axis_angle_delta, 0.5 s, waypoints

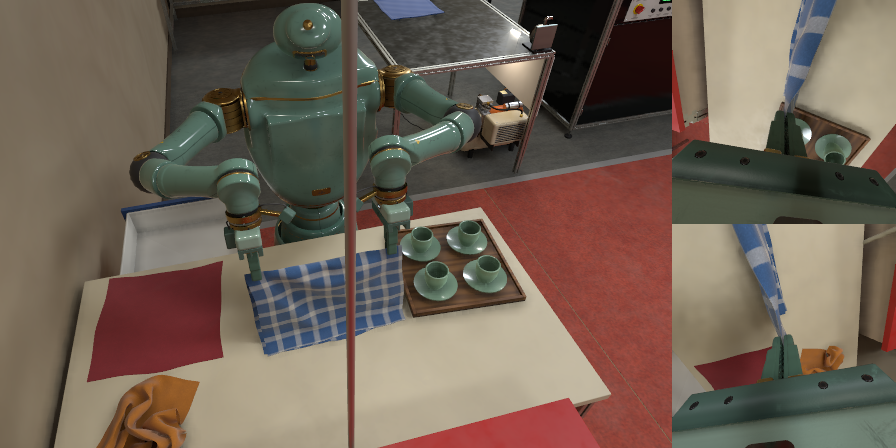R 609 -230 1021, 25 0 -97, 97 -1 25, 3. L 611 64 1021, 23 -1 -97, -97 -1 -23, 2. Base. Camera 1276 -203 1774, -71 16 -69, 24 97 -2

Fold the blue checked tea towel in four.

right position: -3.6 -0.1 -3.6; rotation: 0.18 0.98 0.09 0.3; gripper: 0.6
left position: -3.6 0.0 -3.6; rotation: 0.61 -0.04 0.79 0.7; gripper: 0.0
base: 0.0 0.0 0.0
